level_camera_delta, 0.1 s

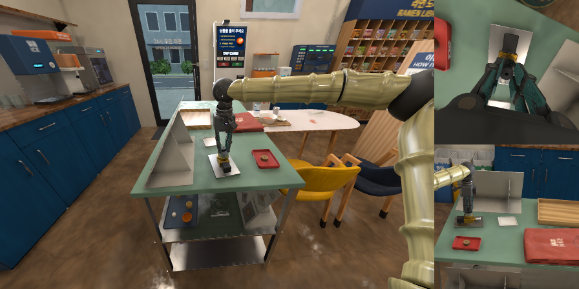R 27 332 538, 0 100 0, -99 0 -14, 24. Camera 440, 0 51 86, 100 0 0

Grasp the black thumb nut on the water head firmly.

R500500500500550500492
